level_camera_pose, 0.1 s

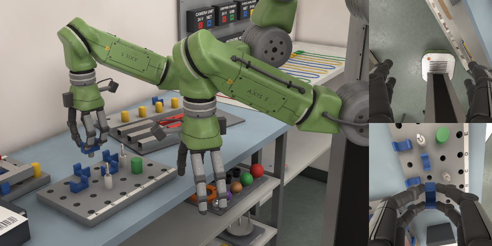R -239 470 1047, 0 100 1, 67 0 -74, 13, tips 18 -15 146, 18 14 146, -18 15 145, -18 -14 145. L 22 452 793, 0 100 0, -26 0 96, 126, tips 18 74 147, 18 -74 147, -18 -74 147, -18 74 147. Base. Camera 606, -1 38 93, 100 2 0
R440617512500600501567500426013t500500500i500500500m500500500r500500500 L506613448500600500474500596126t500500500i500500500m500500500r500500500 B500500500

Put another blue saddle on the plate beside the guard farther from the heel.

R442624501500600500575500433000t500531482i500457471m500459473r500541473
